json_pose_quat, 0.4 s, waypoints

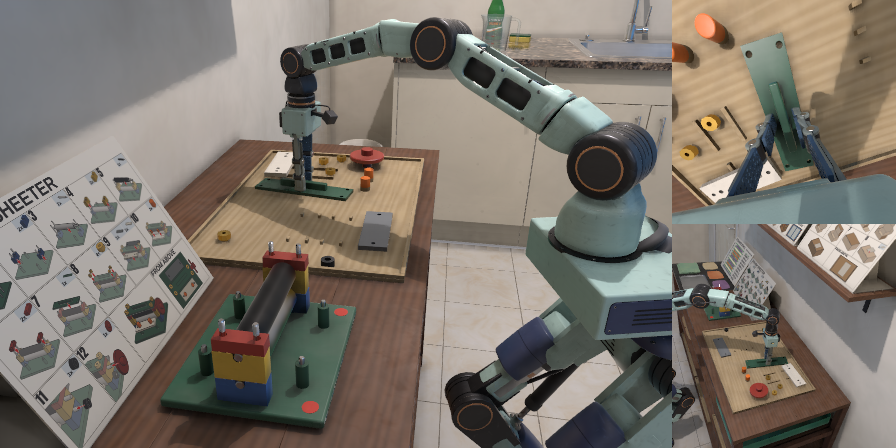R 504 -482 38, 0 0 -100, 43 90 0, 31. Base. Camera 550 827 548, -8 -90 -44, -100 10 -1
{"arm": {"position": [0.504, -0.482, 0.038], "rotation": [0.002, 0.221, 0.975, 0.000], "gripper": 0.031}, "base": [0.000, 0.000, 0.000]}

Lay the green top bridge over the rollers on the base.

{"arm": {"position": [0.504, -0.483, 0.038], "gripper": 0.000}}
